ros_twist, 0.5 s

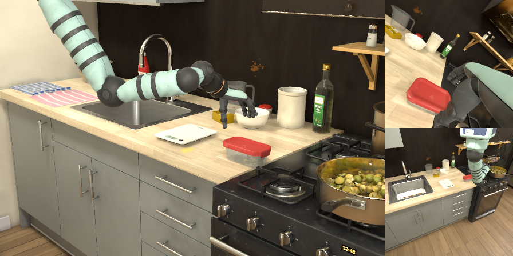R 564 171 1080, 15 17 -97, 63 75 23, 85, tips 15 -3 124, 25 97 126, 5 97 126, -15 97 122, -38 92 108. Base. Camera 791 -1379 1530, -23 93 -30, 97 24 0

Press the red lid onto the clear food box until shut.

twist: {linear: {x: -0.009, y: -0.013, z: 0.015}, angular: {x: 0.03, y: -0.04, z: -0.03}}
gripper: {position: 0.096}
thumb: {thumb_x: 0.000, thumb_y: -0.027, thumb_z: -0.011}
index: {index_x: 0.003, index_y: 0.029, index_z: -0.012}
middle: {middle_x: 0.000, middle_y: 0.025, middle_z: -0.008}
ring: {ring_x: -0.002, ring_y: 0.026, ring_z: -0.008}
little: {little_x: -0.006, little_y: 0.021, little_z: -0.013}
cmd_vel: {linear: {x: 0.000, y: 0.000}, angular: {z: 0.000}}
